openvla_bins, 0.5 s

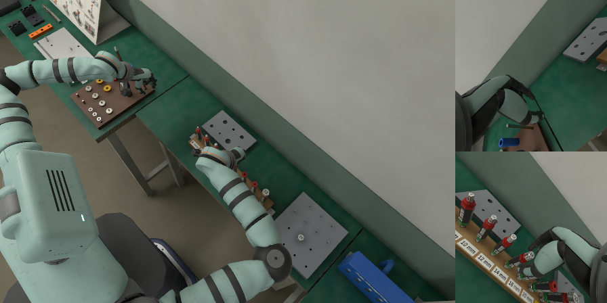R 23 40 1017, 0 45 89, 73 -62 30, 21, tips 12 16 105, 12 62 105, 5 37 63. L -282 -222 1108, 0 46 89, -73 61 -31, 17, tips 13 -19 104, 13 -60 106, 5 -37 62. Base. Camera 1836, 0 -45 -89

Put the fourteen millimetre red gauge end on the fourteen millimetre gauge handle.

129 127 124 128 128 128 50 128 130 128 128 125 128 128 128 127 128 128 127 128 128 128 55 128 128 128 128 128 128 128 128 128 128 128 128
